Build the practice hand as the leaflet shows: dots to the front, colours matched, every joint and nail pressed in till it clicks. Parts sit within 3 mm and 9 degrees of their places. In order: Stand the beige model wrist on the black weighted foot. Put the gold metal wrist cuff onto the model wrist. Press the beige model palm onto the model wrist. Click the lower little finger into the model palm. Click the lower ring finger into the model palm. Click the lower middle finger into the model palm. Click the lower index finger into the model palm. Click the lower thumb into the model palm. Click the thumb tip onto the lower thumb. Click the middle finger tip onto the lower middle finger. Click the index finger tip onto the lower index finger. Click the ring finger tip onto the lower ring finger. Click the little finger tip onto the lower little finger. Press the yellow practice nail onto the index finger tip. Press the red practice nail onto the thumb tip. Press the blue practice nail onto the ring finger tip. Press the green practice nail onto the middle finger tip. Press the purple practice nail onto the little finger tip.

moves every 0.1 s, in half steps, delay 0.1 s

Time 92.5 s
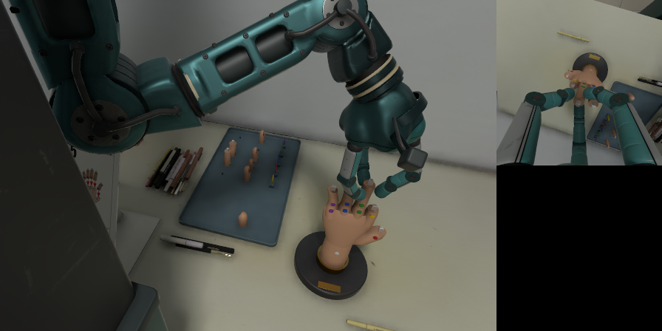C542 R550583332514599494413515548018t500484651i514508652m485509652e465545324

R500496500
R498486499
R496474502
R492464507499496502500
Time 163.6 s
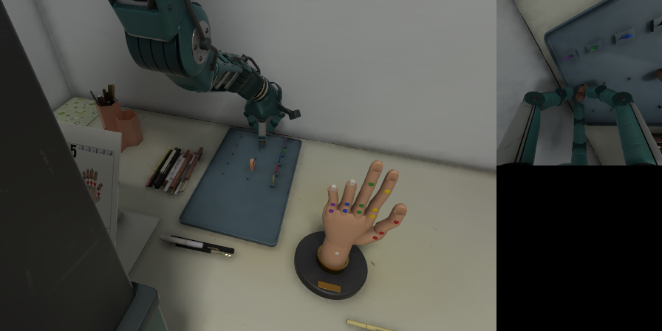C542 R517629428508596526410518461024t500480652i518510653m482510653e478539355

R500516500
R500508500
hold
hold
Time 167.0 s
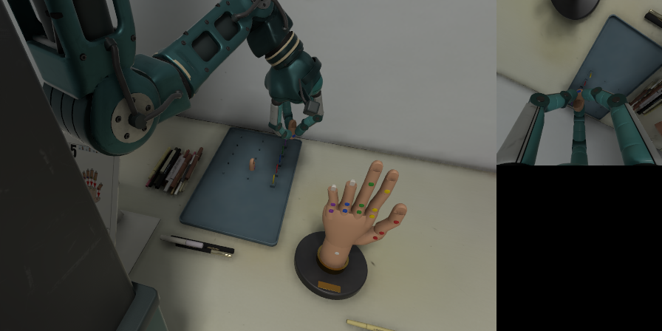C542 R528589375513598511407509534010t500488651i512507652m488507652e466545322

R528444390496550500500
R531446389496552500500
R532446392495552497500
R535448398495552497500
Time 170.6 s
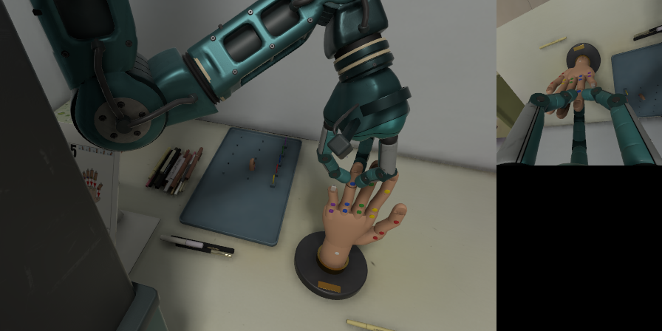C542 R544578333515599502453506588010t500488651i512507652m488507652e469545325

R500516500i472486479m528486479
R500520500i472486479m528486479
R500522500i472487479m528486479
Rt500520488i474485480m527484480
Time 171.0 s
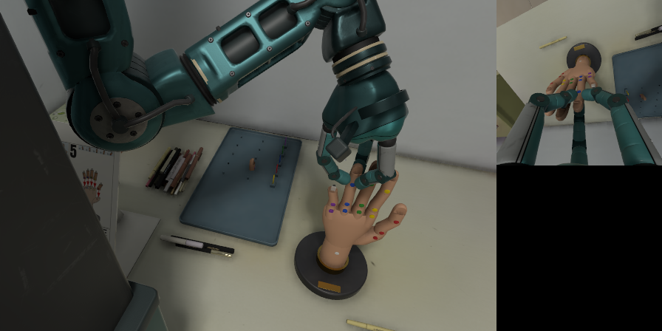C542 R544579333516599502453506588010t500488651i511507651m488507651e469545325

R502500501499500502500
hold
hold
R500502500
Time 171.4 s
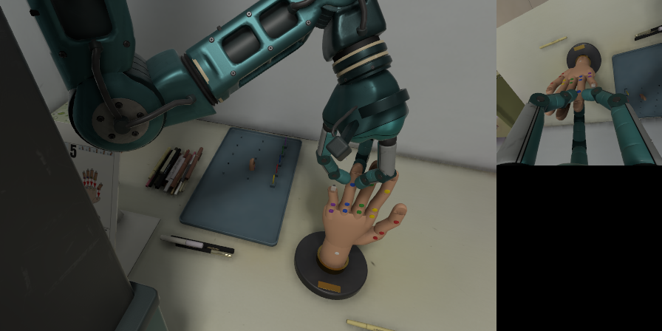C542 R544579333516599501453506588010t500488651i512507651m488507651e469546325

hold
hold
Rt500512493i483490489m517490489
R500502500t500502499i497498499m503498499
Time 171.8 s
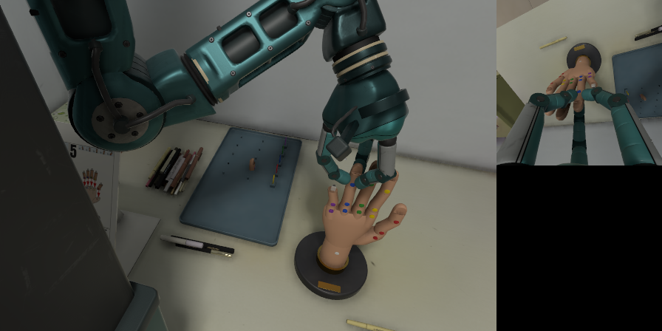C542 R544579333516599501453506588010t500488651i511507651m488507651e469545325

Rt500499500i501500500m499500500
Rt500499500i501501500m499501500
Rt500498500i501501500m499501500
Ri501501500m499501500
Rt500498500
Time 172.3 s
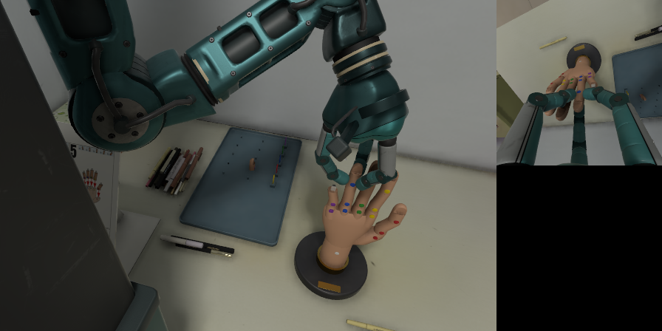C542 R544579333516599501453506588015t500485651i514508652m486508652e469545325

Rt500499499m499500499
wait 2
R500496500t500500501
R500484500t500498501i501501500m499501501
R499470502500498500500t500498502i502501501m498501501
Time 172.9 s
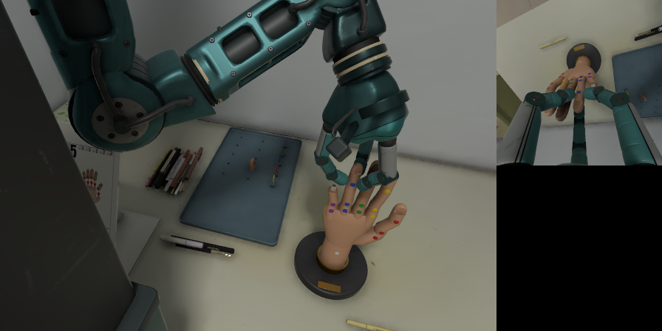C542 R544579333515599501453506588017t500484651i514508652m485509651e469545325

R495458504500494500500t500498501
R488454509500488500500
R477460519498480499500t500499500
R469474531498472499500
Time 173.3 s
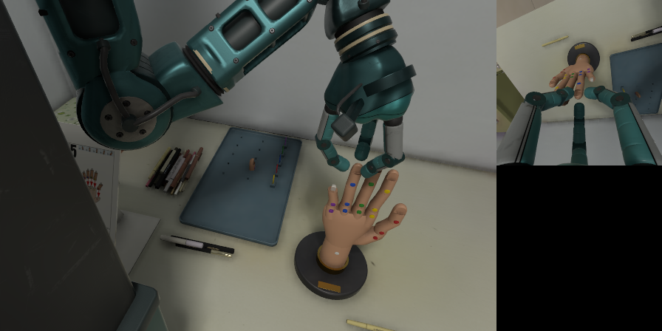C542 R543571334516599502449506586021t500481652i516509652m484509652e470545325

R465494545497466501500
R464516560497458505500
R459536580496448507500
R454550593498440508500
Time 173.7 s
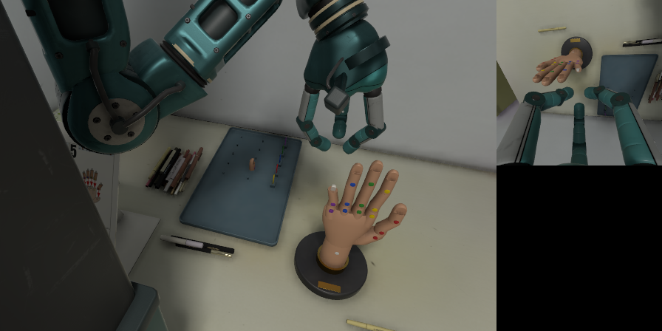C542 R536569343514599503430508571022t500481652i516509653m483510652e466545323

R452558601501436507500
R452564601501436507500
R452570601502438508500
R454574598503438506500
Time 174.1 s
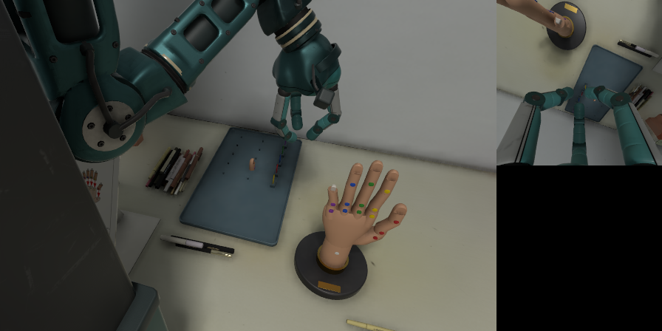C542 R526580363507600506406505534022t500481652i516509653m483510652e463545319

R456578597506440506500
R457582595506442506500
R459586592508444507500
R463588582509448505500
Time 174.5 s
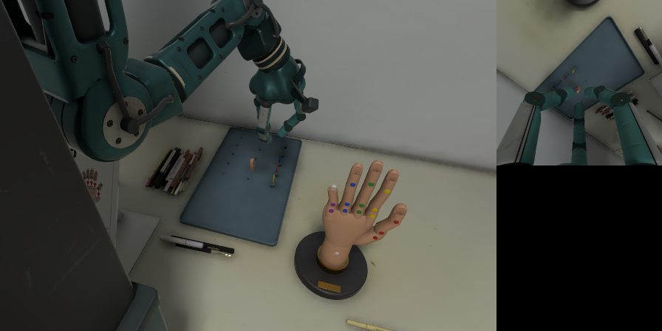C542 R516596383500600508400500492022t500481652i516509653m483510652e465545320

R469588570509458505500
R477584553507468504500
R487574534506480501500
R493560517504490500500
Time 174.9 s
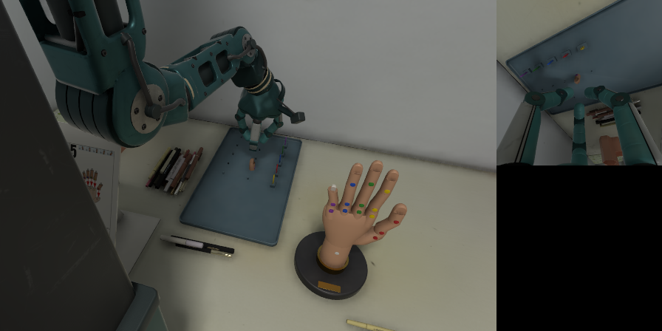C542 R509614398493599511408498461022t500481652i516509653m483510652e469545326

R498540508503496499500
R499524502
R502512501
R500508500
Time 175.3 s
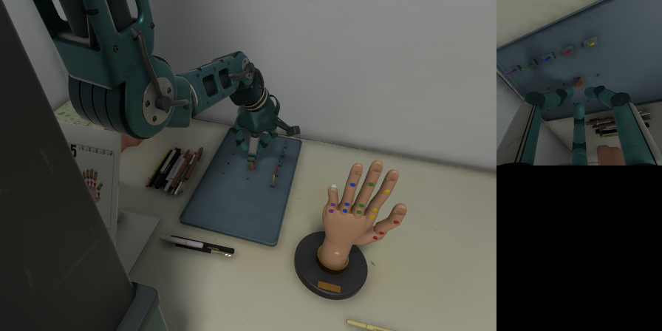C542 R508624400493599512410498457022t500481652i516509653m483510652e470545329

hold
R500502500
hold
hold
R503504499
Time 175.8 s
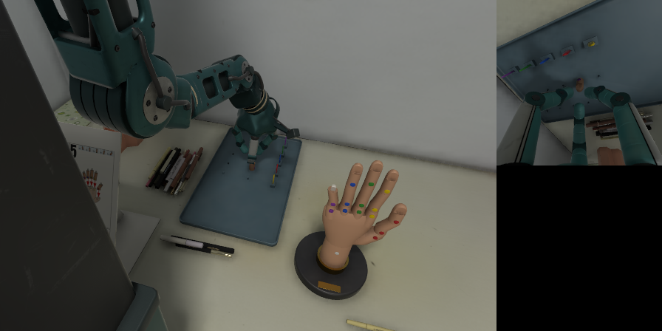C542 R508625400493599512410499457022t500481652i516509653m483510652e470545329

R503510499500502500500
R504522498500504500500
R504530498
R504534498500502500500
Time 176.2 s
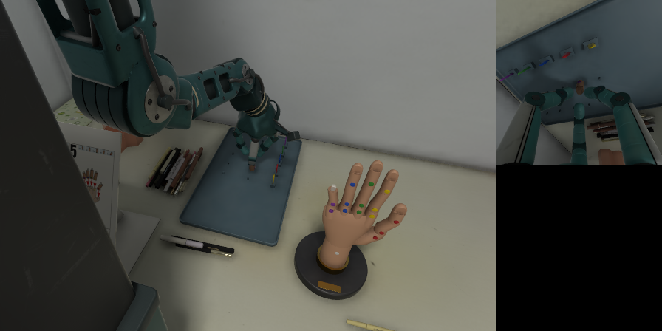C542 R509627400493599512409499458022t500481652i516509653m483510652e471545330

R502532501
R502524501
R500516500
hold
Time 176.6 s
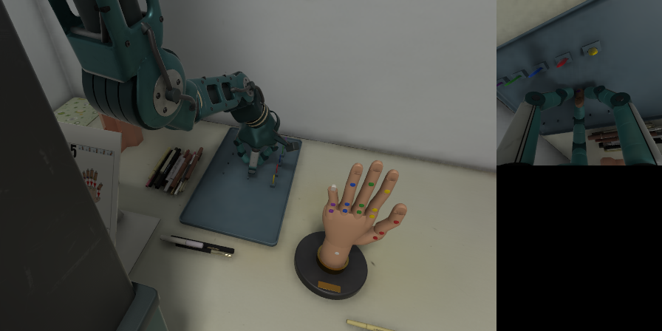C542 R509634400493599512409498459022t500481652i516509653m483510652e472545333

hold
Ri501501500
hold
Rt500502500i497498500m502499500
Rt500504500i496497500m504498500
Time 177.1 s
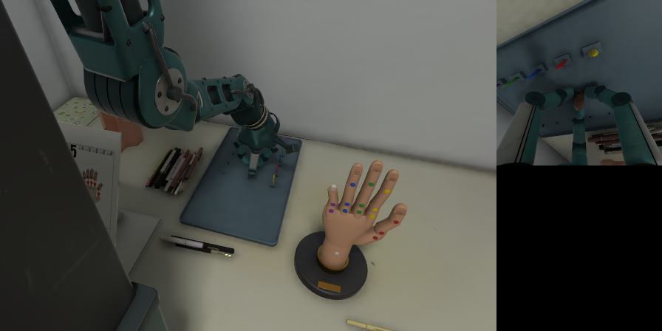C542 R509634400493599512409499459022t500481652i517510653m483510652e472545333

Rt500504500
Rt500504500i495497500m504498500
Rt500504500i495497500m504498500
Rt500502500i499500500m502499500
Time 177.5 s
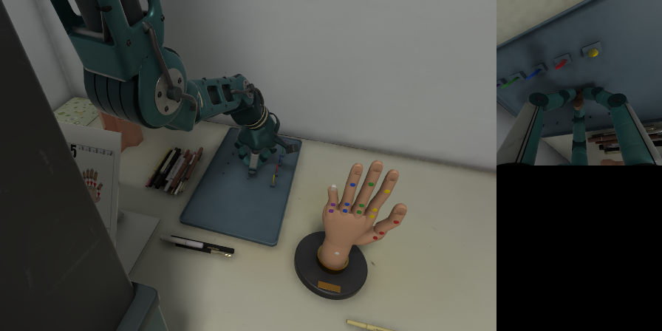C542 R509634400493599512409499459013t500485652i512507653m487508653e472545333

Rt500508496i489494493m510494494
Rt500516491i479488485m521488486
Rt500522486i472484477m528484478
Ri473484479m526485480
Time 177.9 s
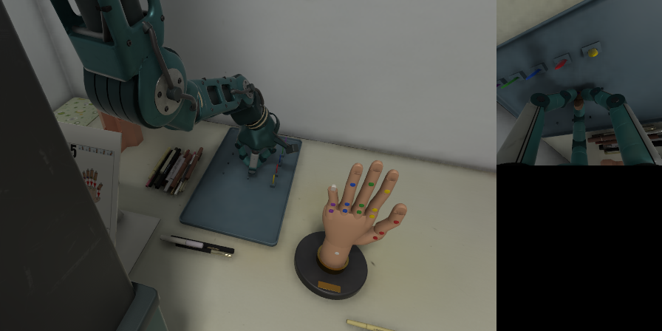C542 R509635400493599512409499459009t500487652i511506652m489506652e472545333

Rt500515491i480488486m520489487
Rt500514492i481489487m518489488
hold
hold
R500488500
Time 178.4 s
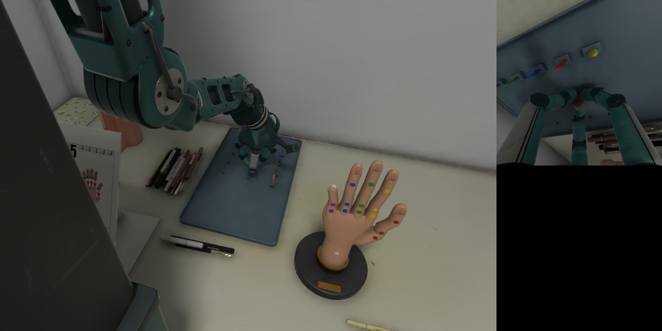C542 R509634400493599512409499459009t500487651i510506652m489506651e472545333

R501474498500502500500
R502452492500506500500
R506436481497512501500
R512428467497520501500t500515491i480488486m519489487
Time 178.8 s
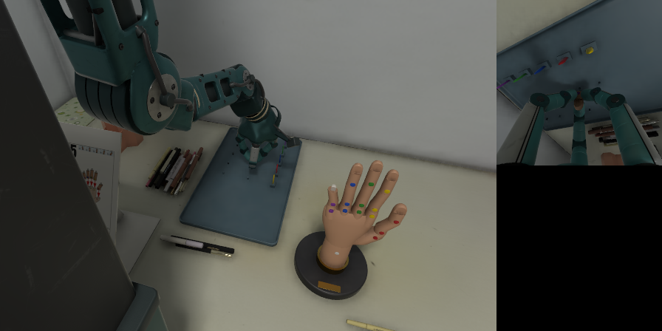C542 R510627399493599512408499461009t500487651i510506652m489506651e471545330

R516430452497530501500t500518490i477487484m522487485
R522428432495544502500t500520488i475485481m524486482
R529424417493554501500t500521488i474485480m526485481
R532426408493562501500
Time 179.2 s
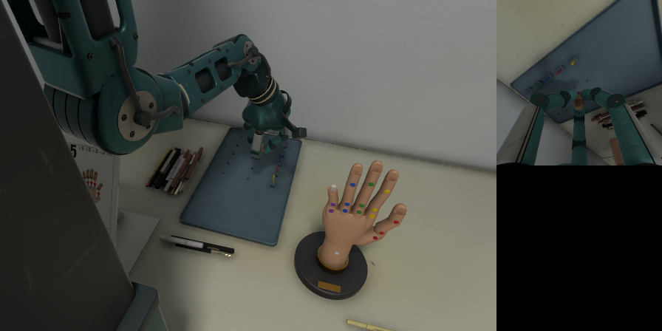C542 R513612387496599511401497486009t500487651i510506652m489506651e467545322

R534428404493564501500
R535432402496564500500
R536434401496566500500
R536436401496566500500
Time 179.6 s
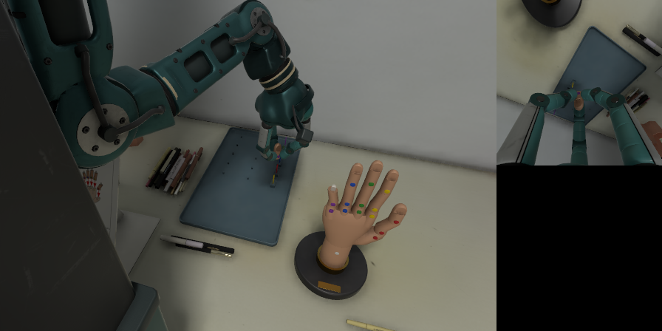C542 R520597367500600510405497530008t500487651i510506652m489506651e462545317

R536436401496566500500
R537436402497564498500
R539438407497562498500
R538446421497554498500
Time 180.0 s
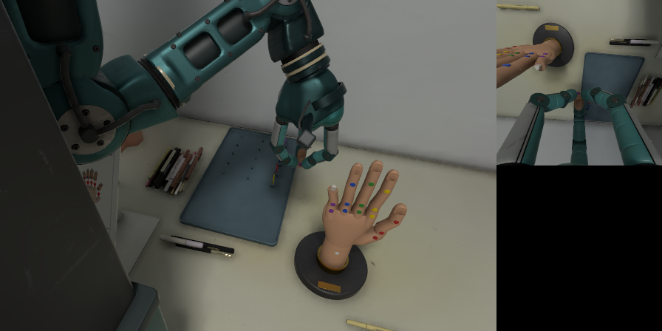C542 R528584347505600508428498569008t500487651i510506652m489506651e460545319

R536456437497546498500
R535468458497534501500
R535480474497526501500
R526496487497516501500t500518490i477486483m523486484
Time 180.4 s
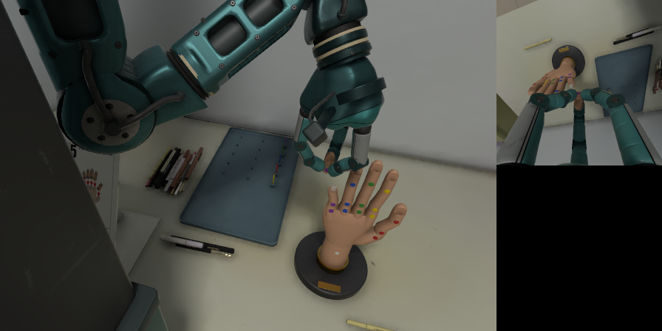C542 R535575336507600506451498587008t500487651i510506652m489506651e466545324

R515508495498508499500t500514492i481489487m518489488
R505510498500504500500
R501506498
Ri481489488
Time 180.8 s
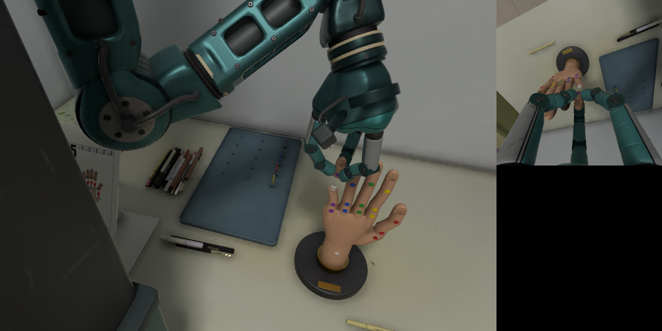C542 R538576334507600505457499590009t500487651i510506652m489506651e470545325

R500502500
hold
hold
hold
R500502500499498502500
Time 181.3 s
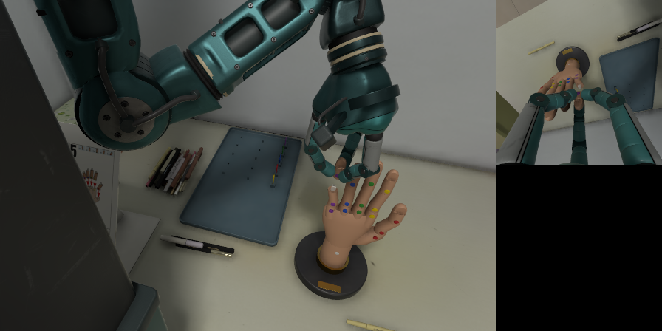C542 R538577334507600505457499590009t500487651i510506652m489506651e470545325

R500504500498494503500
R501506503497490505500
R501506503497490505500
R501506503498492503500
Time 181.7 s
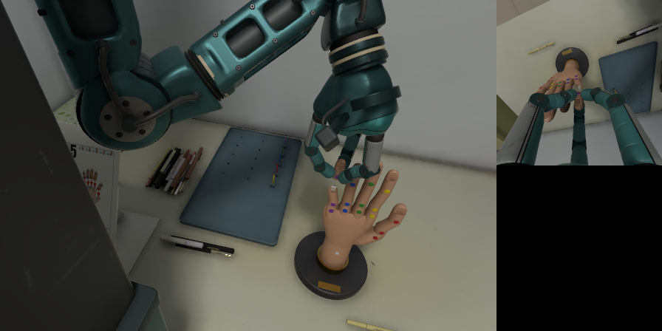C542 R538578334505600504454499589009t500487651i510506652m489506651e471545325

R500510500
R500512500
R498512499
R500510500
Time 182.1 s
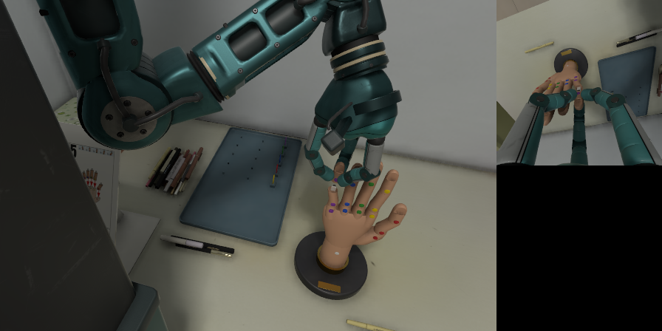C542 R538579335503600503451499587009t500487651i510506652m489506651e470545325

R500510500
R500510500
R500512500
R500512500
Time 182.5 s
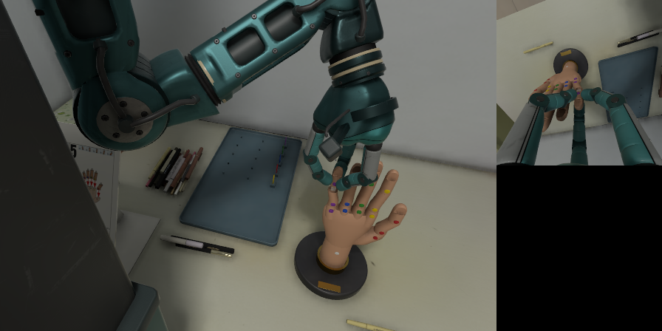C542 R538582335503600503451499587009t500487651i510506652m489506651e470545325

R500510500
R500510500
R500512500
R500512500
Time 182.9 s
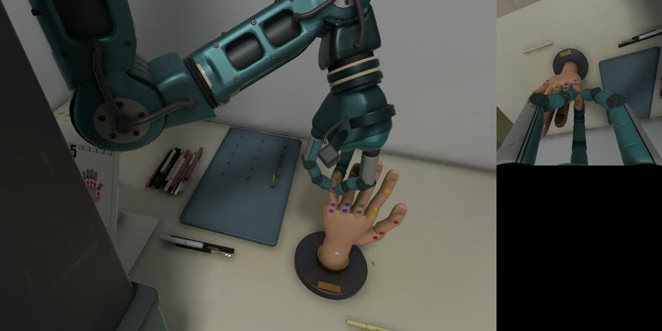C542 R538584335503600503451499587009t500487651i510506652m489506651e469545325

R499516502t500516491i478487485m520487486
R499520502499500502500t500518490i476485482m523486484
R500524500t500520488i474484479m525485481
R500522500
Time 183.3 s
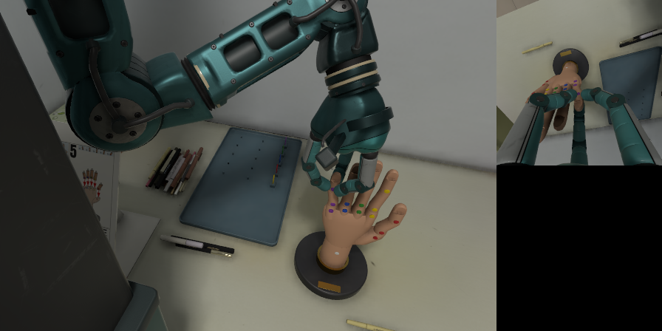C542 R538585335504600503451499587008t500487651i510506651m489506651e469545325

R503500502500500500500
R502500501i474485481
R502504501499500502500
hold
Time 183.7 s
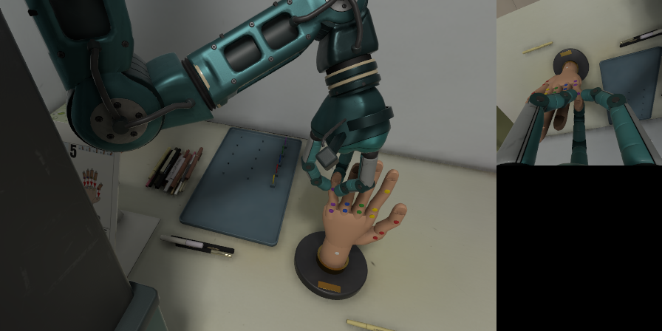C542 R538585335504600503451500587008t500487651i510506651m489506651e469546325

hold
hold
R502500501
hold
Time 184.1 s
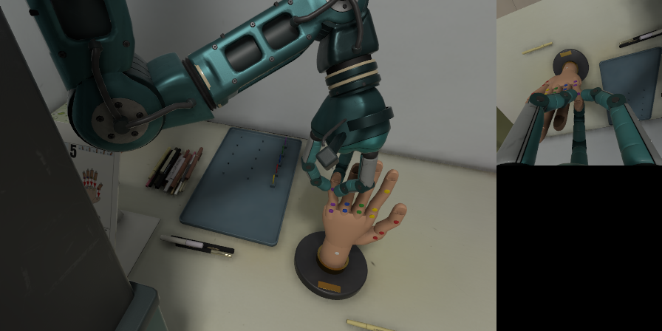C542 R538585335503600502451500587008t500487651i510506651m489506651e469545325

hold
hold
R500500500
hold
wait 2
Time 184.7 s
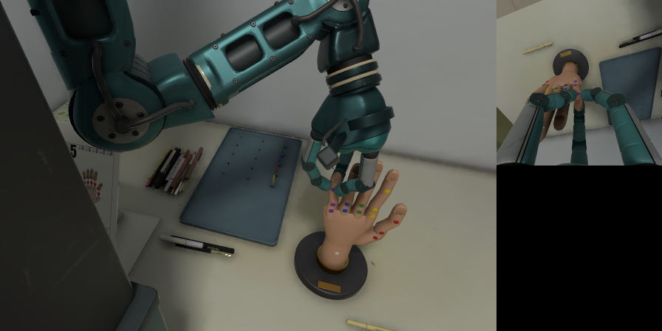C542 R538585335503600502451500587008t500487651i510506651m489506651e469545325

Rt500519489m525486482
Rt500510495i487492492m513493492
Rt500499500i500500501m501500500
Ri501500500m499500500
Rt500499500i501501500m499501500
Rt500499499i501501499m499501499
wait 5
R500494500
R500484500
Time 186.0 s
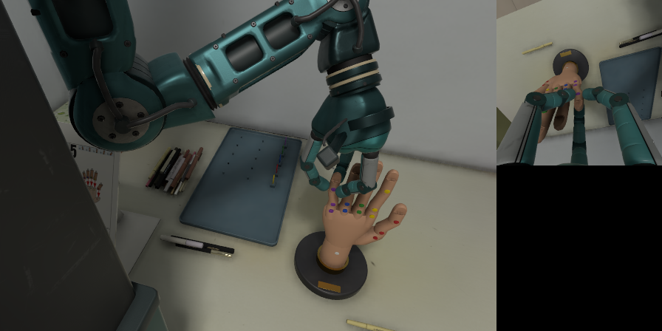C542 R538585335503600502451500587014t500484650i513508651m487508651e469545325

R497470501500498500500
R495458502500494500500
R485458505501486498500
R473466508501476494500t500499501i502501501m499501501
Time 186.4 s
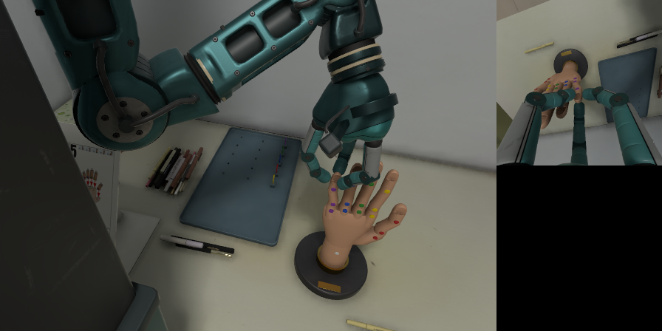C542 R537579335503600502449500586015t500484650i513508651m487508651e470545325

R467480513499468493500t500498502m498501502
R469492522498466495500i503502501
R475506536497462498500t500498501m498501501
R479516550496452500500
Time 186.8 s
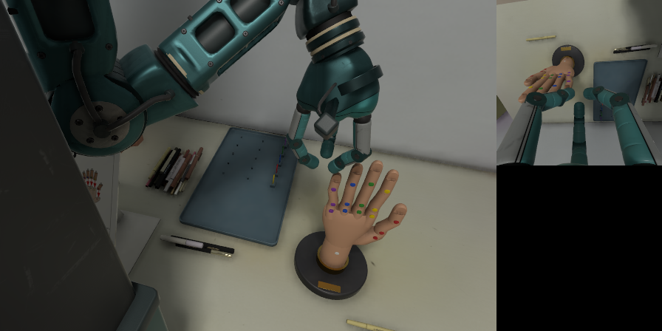C542 R532574338507600503433502574018t500482652i515509652m485509652e463545322

R482528561496444500500
R481536565495438497500
R483542566495436497500
R485548567496438500500
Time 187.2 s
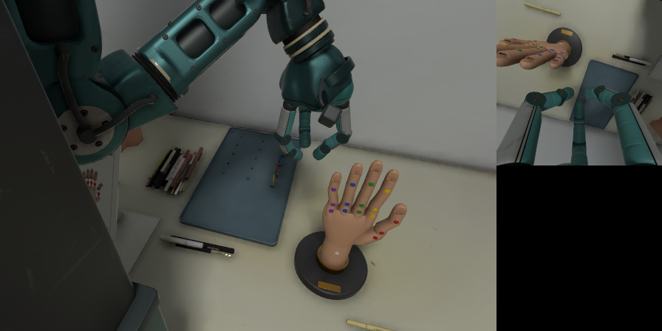C542 R528579349507600501410506543021t500481652i516509652m484509653e459545317

R488552569496438500500
R490556570496436500500
R493560569496436500500
R493566569497436501500
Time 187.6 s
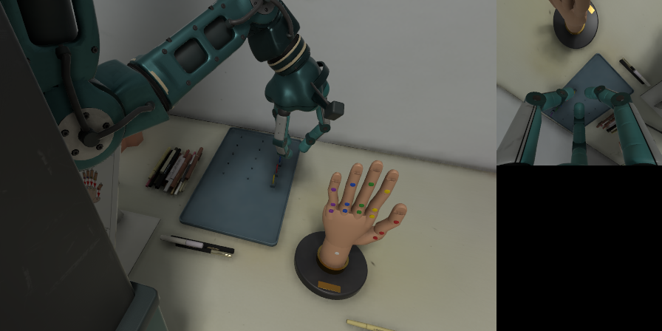C542 R525590363507600499400507499021t500481652i516509652m484509653e460545315

R493570569496436502500
R493576569496438502500
R497582563497444501500
R498584552497452501500
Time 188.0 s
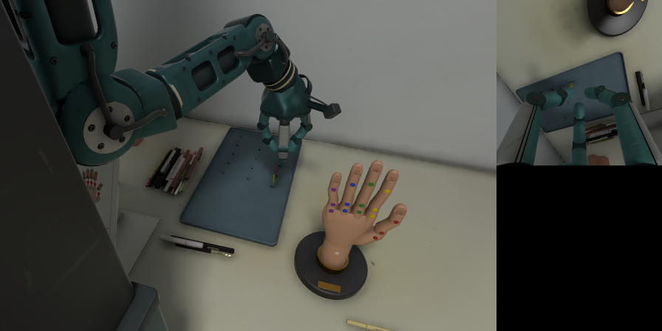C542 R523604378506600498411505455021t500481652i516509652m484509653e463545319

R500574537500466500500
R500562521502480501500
R500546509502492501500
R501528503
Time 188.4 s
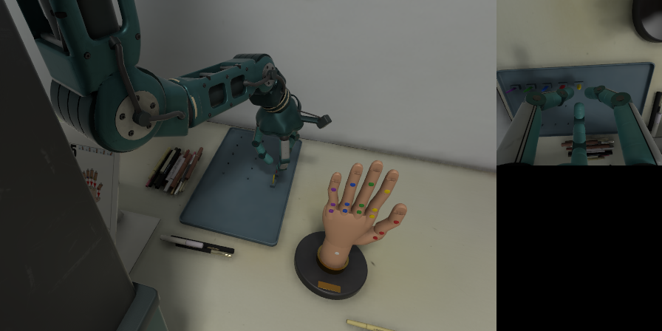C542 R523620386506600498426503433021t500481652i516509652m484509653e468545324

R500516500500498500500
R500510500
hold
R502502501
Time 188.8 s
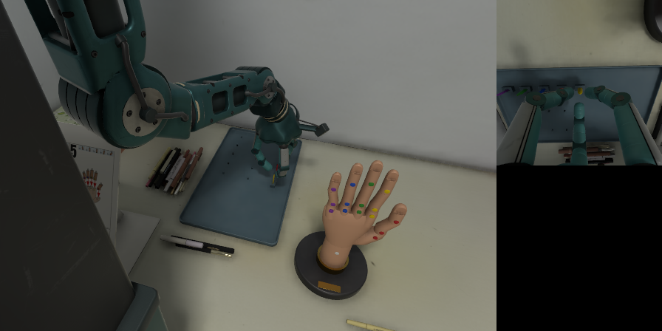C542 R523624386506600498427503432021t500481652i516509652m484509653e469545326

hold
hold
R500500500t500501500m501500500
R500504500t500502499i497498499m503498499
R498510499501498498500t500507497i491495496m509495496
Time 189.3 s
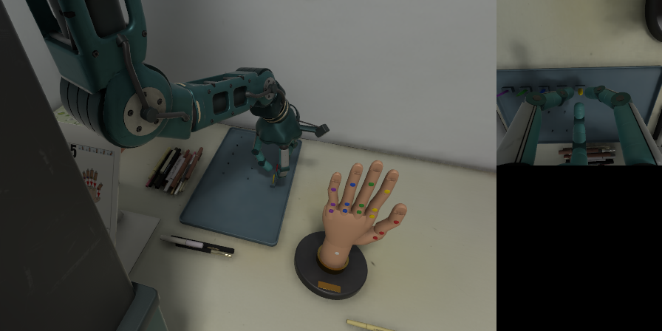C542 R523625386506600498427503432021t500482652i516509652m484509653e469545326

R498516499t500502499i497498499m503498499
R498522496500496500500t500499501i502501501m498501501
R500518500
R500514500
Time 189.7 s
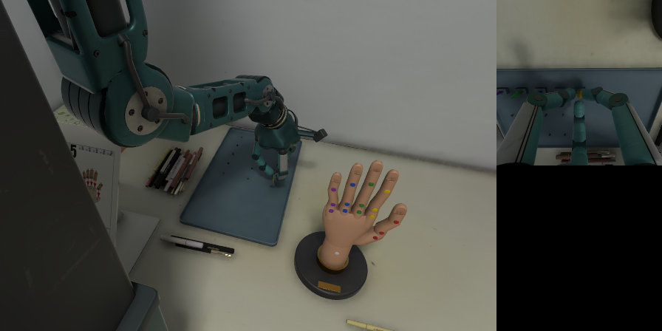C542 R523628386506600498429503430014t500484652i513508651m487507652e469545326

R500508500
hold
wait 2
Rt500505500i496498500m504498500
hold
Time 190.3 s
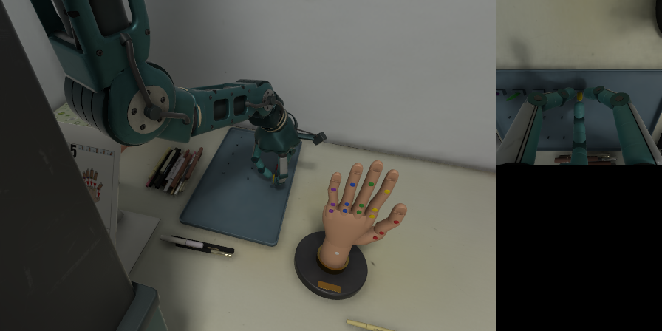C542 R523629386507600498429504430018t500483652i515509652m485509652e470545327

Rt500505500i496498500m504497500
Rt500505500i496498500m505497500
Rt500505500i496498500
Rt500505500i496498500m505497500
